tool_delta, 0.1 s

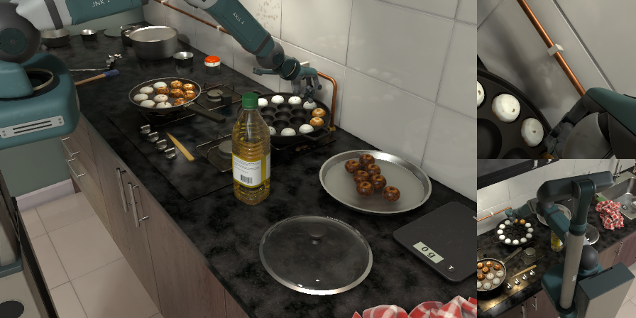R 200 612 1256, 28 96 0, 71 -21 67, 0, tips 21 44 80, 17 47 124, 6 44 74. Base. Camera 708, -2 55 84, 100 3 0

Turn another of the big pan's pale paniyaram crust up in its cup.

R532516498489499496500t500500500i499500500m500500500 B500500500
